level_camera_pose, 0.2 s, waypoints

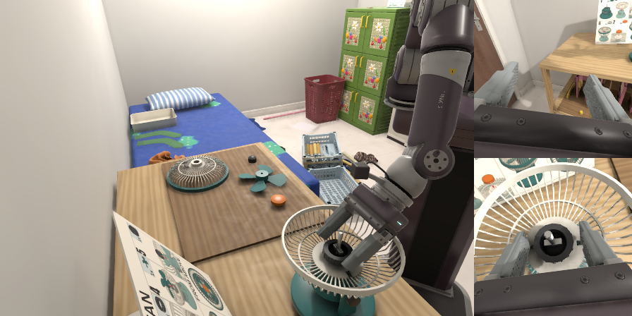R 168 418 398, -69 70 -21, -30 0 96, 72. L 703 383 364, -67 7 -74, -69 30 66, 94. Base. Camera 564, -3 48 88, 100 5 0
R542605350431570479470500596072 L676596341433507426431530566094 B500500500

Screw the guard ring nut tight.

R541604350431572489476491597072
